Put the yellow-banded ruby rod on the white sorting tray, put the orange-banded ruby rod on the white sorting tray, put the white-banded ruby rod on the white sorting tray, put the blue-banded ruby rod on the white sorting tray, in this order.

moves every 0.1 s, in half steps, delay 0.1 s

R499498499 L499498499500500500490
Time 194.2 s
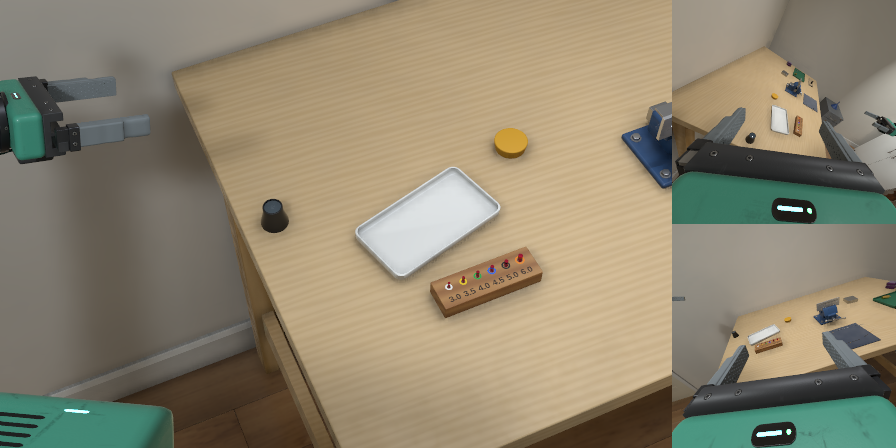C553 R585704360475520595597507524110e579742230 L438690435587528540548466419110e372756373

L510506496500500503500
L527516494501502504489
L550528489501502507500
L567540487501502513490
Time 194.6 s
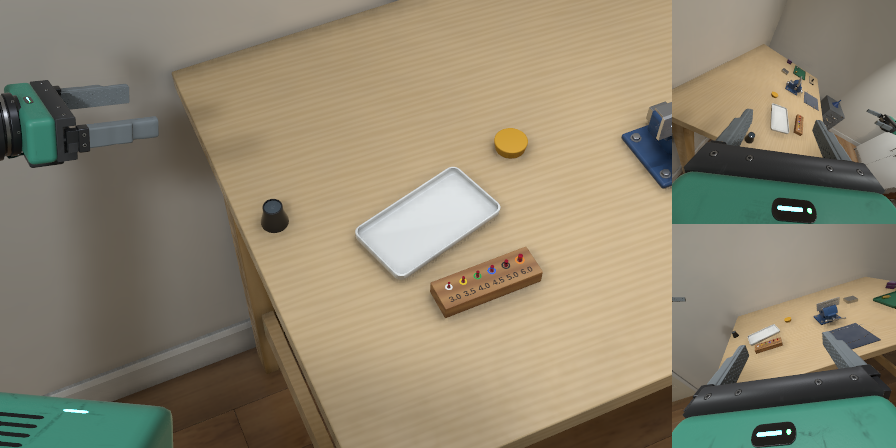C553 R585704360475520595597507524110e579742231 L446695433586532539548469418080e373757373

L581548484501502516500e527510499
L588552483501504516489e537512501
L593554482501504516500
L591554483502502517490
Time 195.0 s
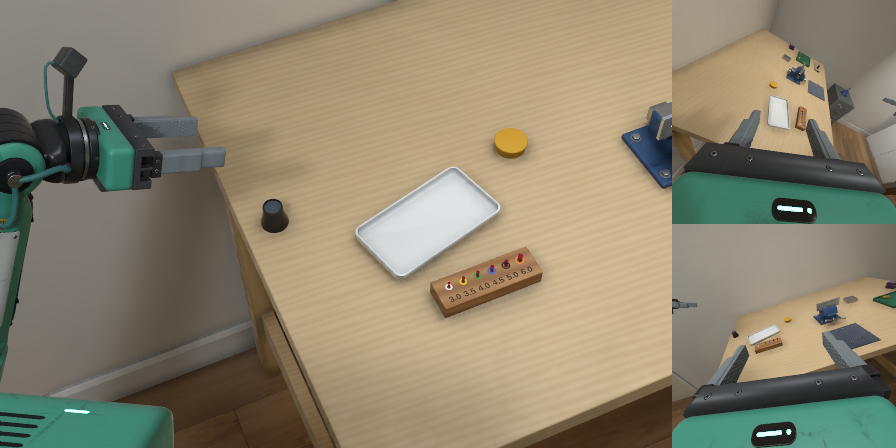C553 R585704360475520595597507524110e579742231 L465707430583542537550475417060e379759373

L591556483502502517500
L591556483501504516490e551508505
L591554483501504516500e556508505
L591556483501504516489e558506503
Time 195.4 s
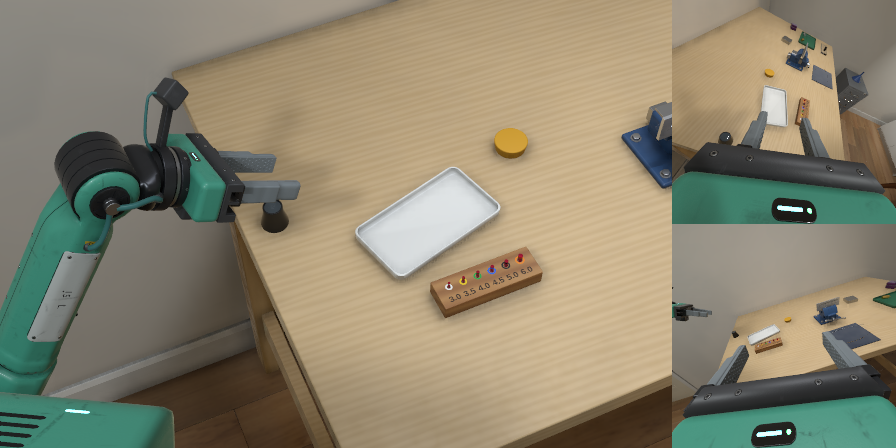C553 R585704360475520595597507524110e579742230 L482717427579550536550482415049e389760374

L591554483502504517500e558504503
L591554483502502517490
L591554483501502516500
L590556485501504516500
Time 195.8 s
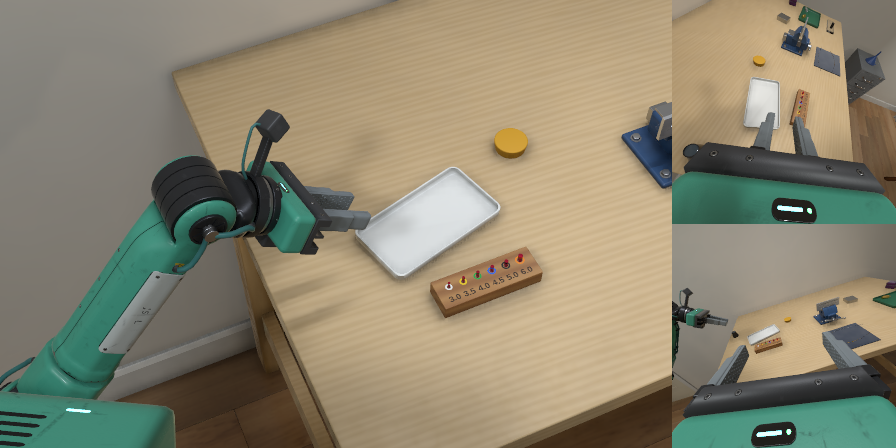C553 R585704360475520595597507524110e579741230 L502730423573559535550489414028e402761374

L588558486501504516500
L585560489501502516500e565498497
L578562493501502516500e561498495
L571560497502504514497e547492503
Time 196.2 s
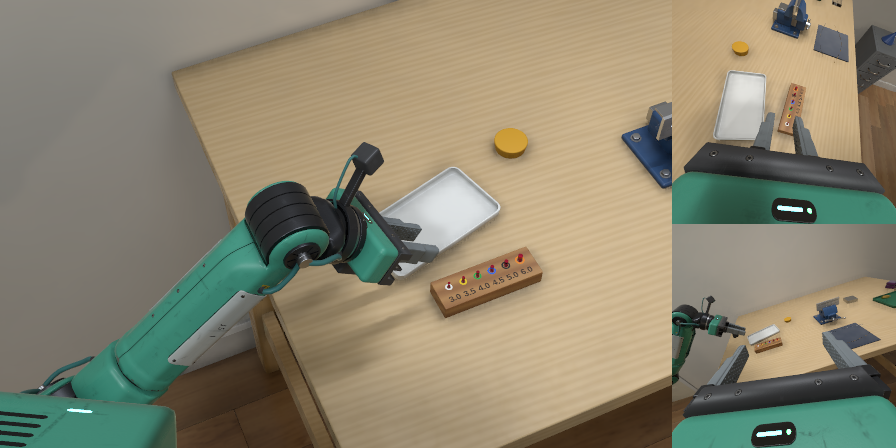C553 R585705360475520595597507524110e579742230 L521743420566567534549496413028e415760374

L551552502501504510500e519482520
L531542507501502507500e506482524
L512528507e502490514
L503512503499500501500
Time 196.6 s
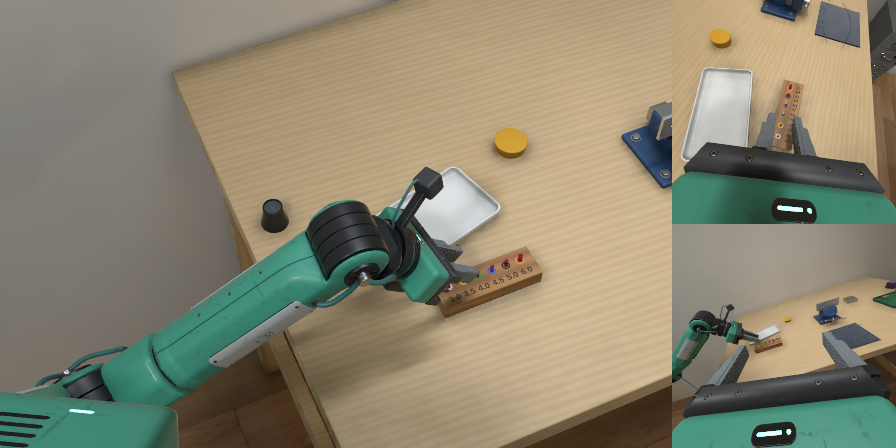C553 R585705360475520595597507524110e579742230 L530752421562571534547500412025e418757377

hold
hold
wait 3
L496498498
L494498500
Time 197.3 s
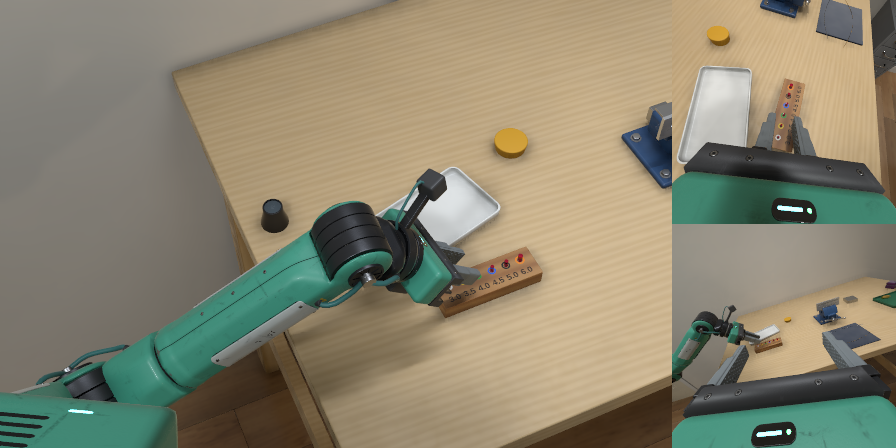C553 R585704360475520595597507524110e579742230 L530753421562571533547500412025e418757377

hold
hold
hold
L501508501
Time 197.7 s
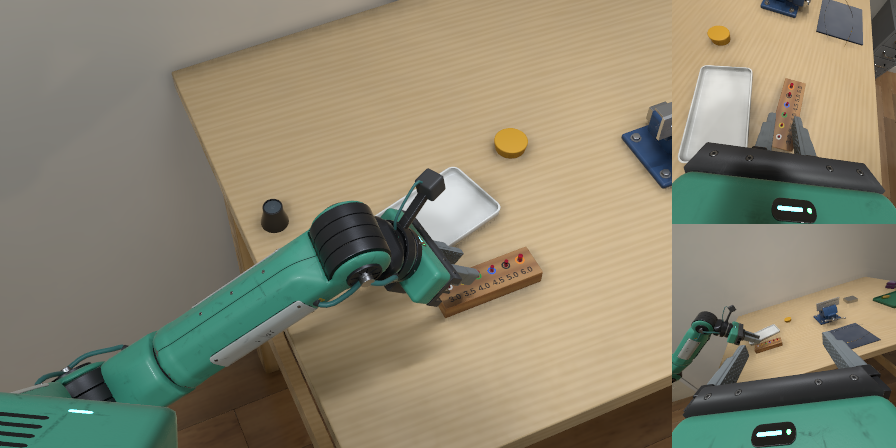C553 R585704360475520595597507524110e579742230 L529753421562571533547500412025e417757377

L503520503
L503524503
L503520503501498499491
L501514501
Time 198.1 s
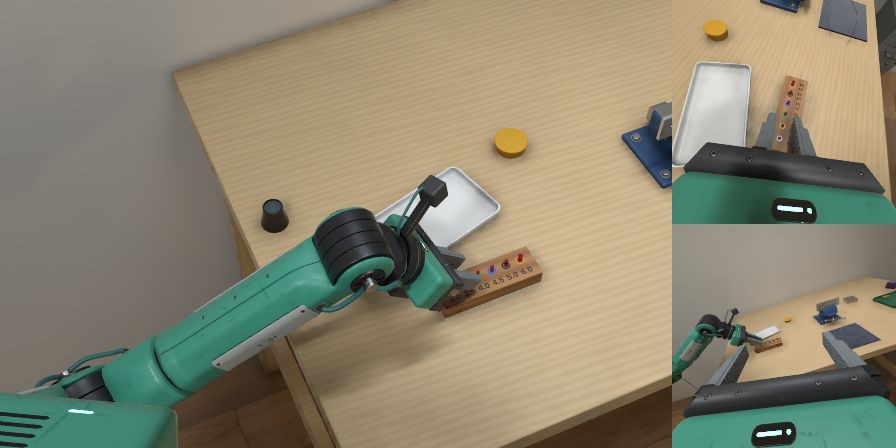C553 R585704360475520595597507524110e579742230 L531758422562571534548500412024e417758376

L499506499500500500500
L497502500
hold
L497498500
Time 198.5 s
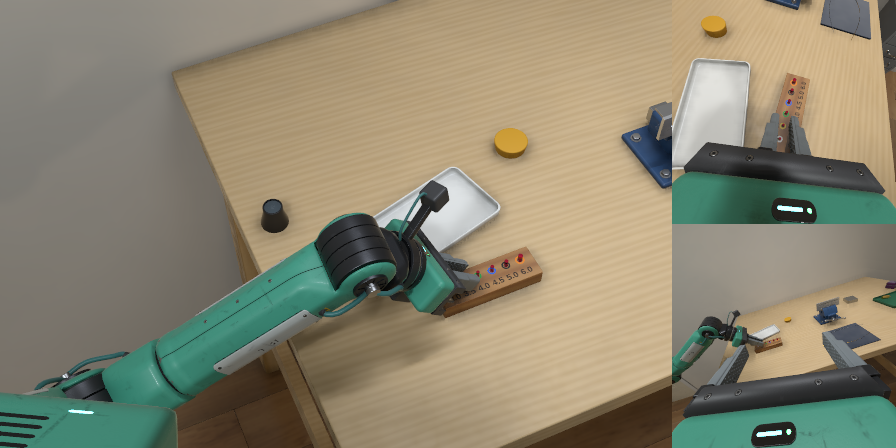C553 R585704360475520595597507524110e579742230 L531759422562571534548500412016e417758376

L497498500500500500484
hold
hold
hold
hold
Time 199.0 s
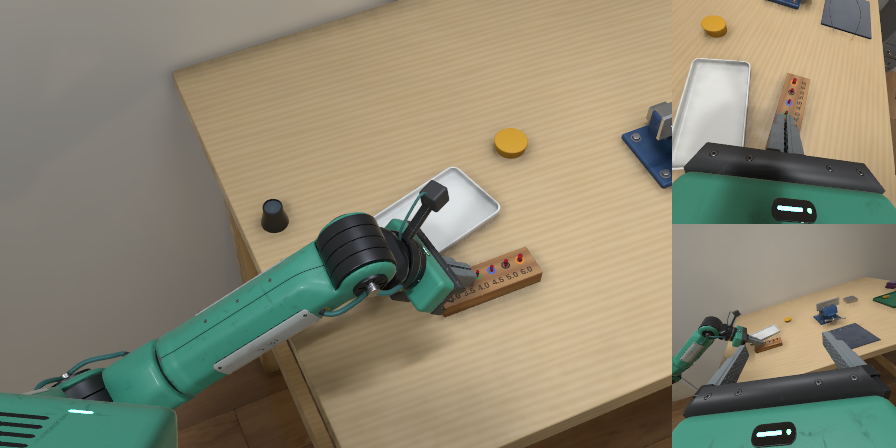C553 R585704360475520595597507524110e579742230 L531759422562571534548500412003e417758376

hold
hold
hold
L499484499
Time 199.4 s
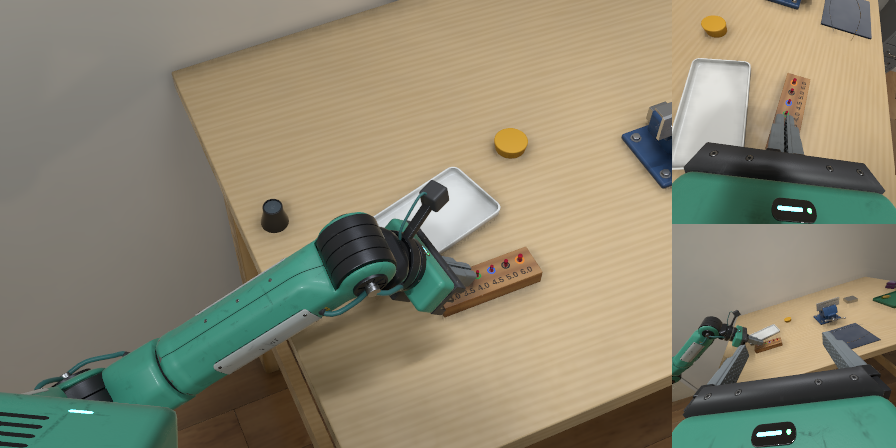C553 R585704360475520595597507524110e579742230 L531759422562571534548500412003e417758376

L499470499
L499456501
L497454511500498500500e505474531
L496466542500494500500e498462548
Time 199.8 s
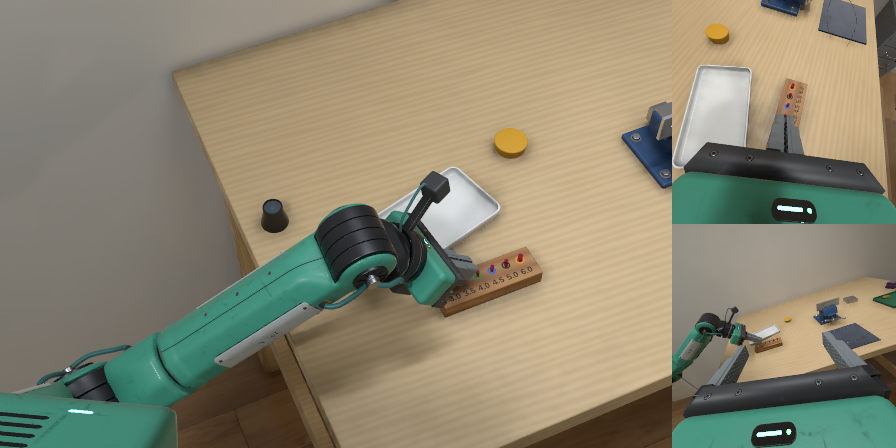C553 R585704360475520595597507524110e579742230 L531751423561571534548500412003e418755380

L495482576500492500500
L495496597499490499500
L497504602501490499500
L495510597501490499500
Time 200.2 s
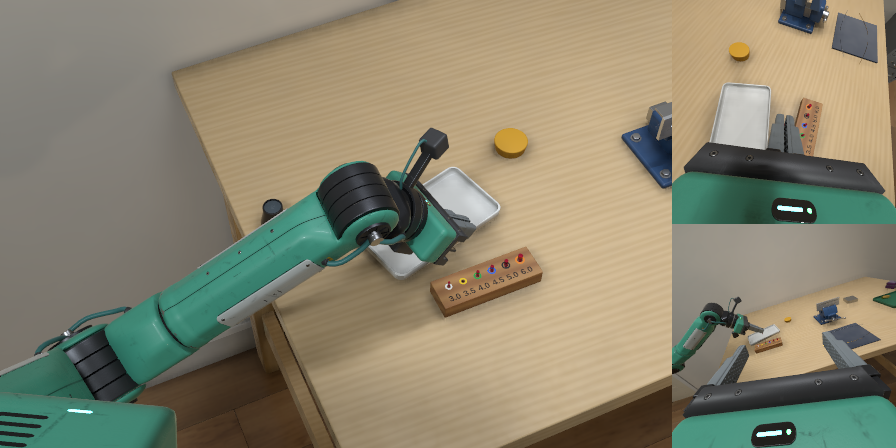C553 R585705360475520595597507524110e579742230 L531750439559572537553500416003e420748388

L494514588501490499500
L495524559500490500500
L496532528
L498524507501496499500
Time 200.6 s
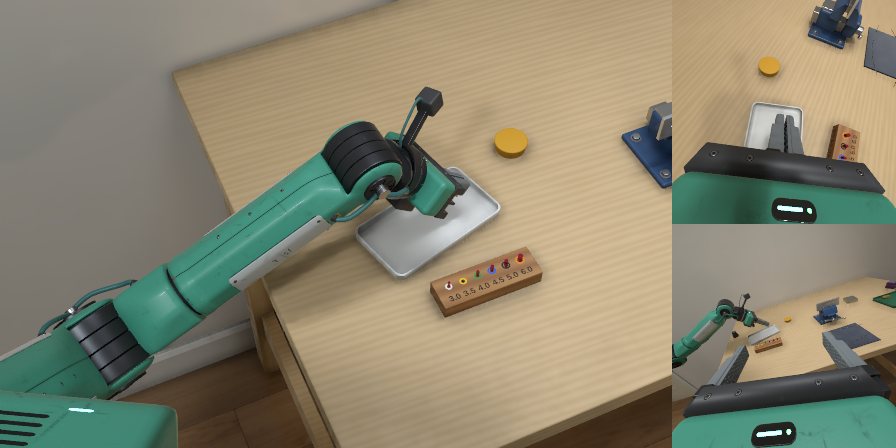C553 R585705360475520595597507524110e579742230 L531756455556572541559500419003e422745390

L497508500501498499500
hold
hold
L497512500
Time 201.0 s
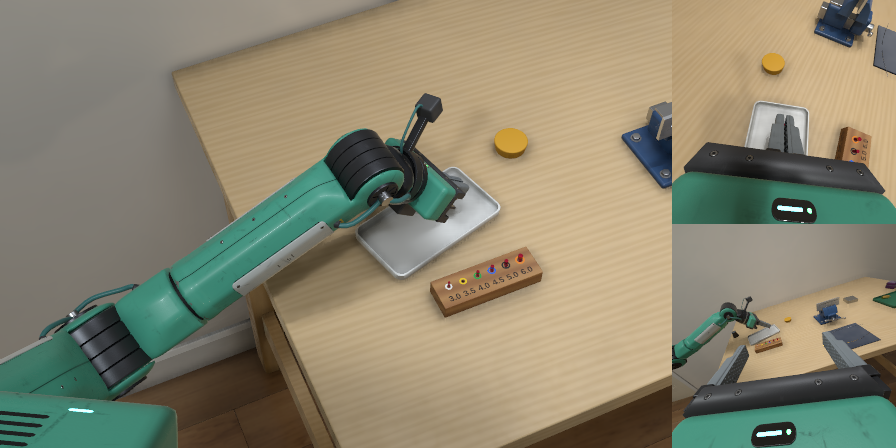C553 R585704360475520595597507524110e579742230 L531757455556571542560500420003e421746390

L499522501
L497522500
L497510500500500500515
hold
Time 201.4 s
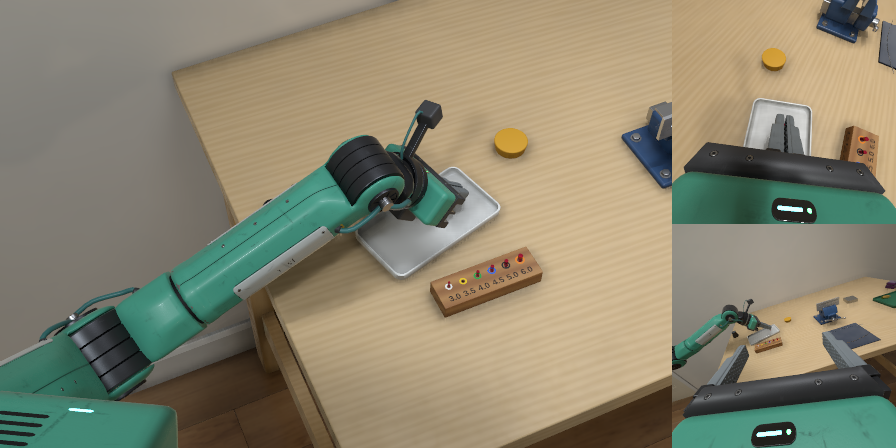C553 R585705360475520595597507524110e579742230 L531761455556571542560500420003e421747389

hold
hold
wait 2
L499486499500500500503
L499472496500502500504
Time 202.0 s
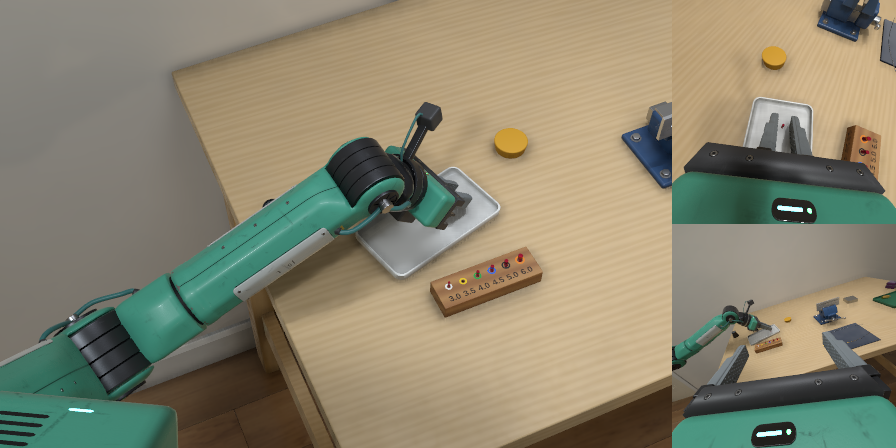C553 R585704360475520595597507524110e579742230 L531760455556571542560500420021e421746389

L508458482501504499500e513494502
L518456464501508499500
L536470439500512497500
L546490424500514497504
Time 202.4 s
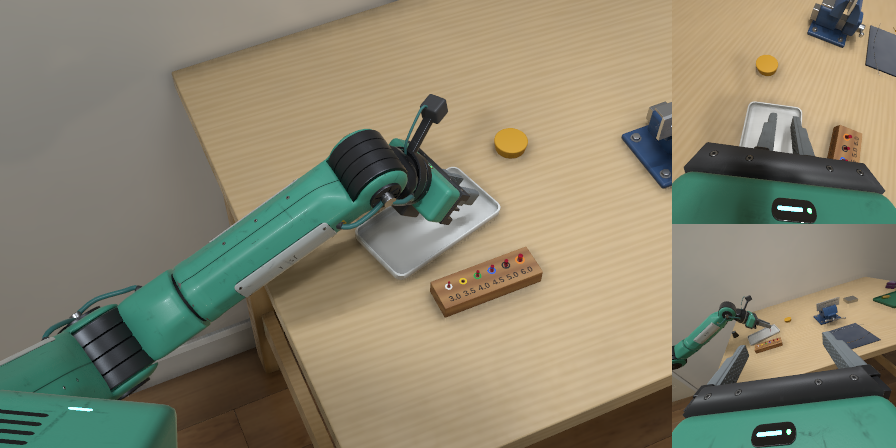C553 R585704360475520595597507524110e579742230 L535753448559570539555500417022e424746389

L551500417501514499500
L548502420501514499500
L540506432501512499500
L528510451500508497500e519512479
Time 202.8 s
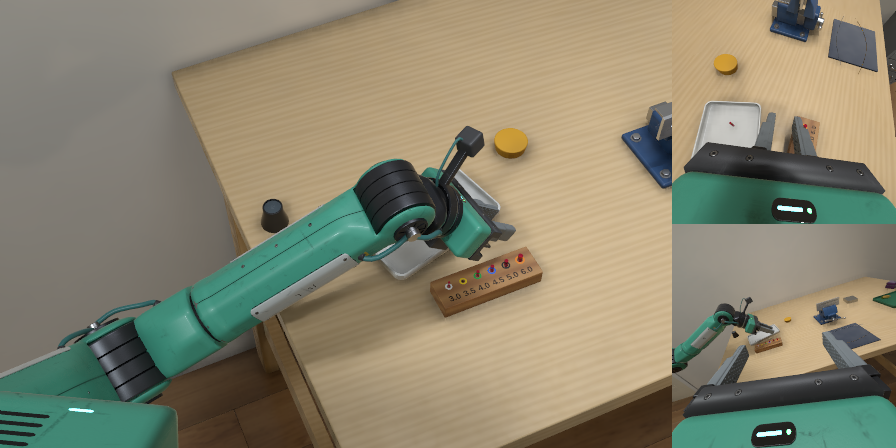C553 R585705360475520595597507524110e579742230 L545753431563570534547501412026e428748385

L514508474499506499500
hold
L497500500500500500500
hold
